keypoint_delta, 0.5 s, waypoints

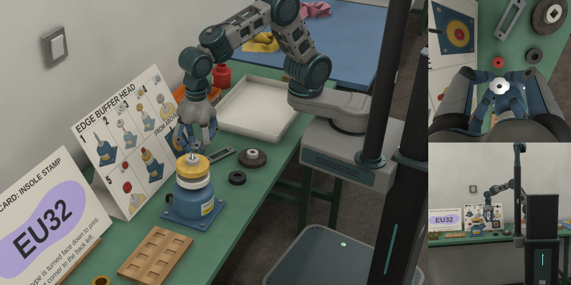R -49 902 1339, 0 100 0, 45 0 -89, 33, tips 0 -26 156, 26 0 157, 0 26 157, -27 0 157. Base. Camera 1030, 0 55 83, 100 0 0

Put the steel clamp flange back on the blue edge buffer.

R495404408508501488495501513t500512494i479500489m500477488r521500490 B500500500
